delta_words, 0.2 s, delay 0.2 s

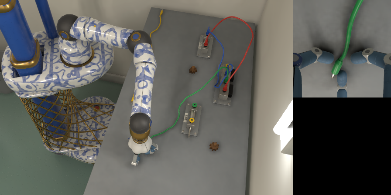R -25 1175 546, -1 100 1, 62 1 -79, 33, tips 0 -24 133, 21 12 132, -21 12 132. Base. Camera 1174, 0 82 58, 100 0 0

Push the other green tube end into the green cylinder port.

R down 1 near 1 close 9t500504500i495497500m504498500 B500500500
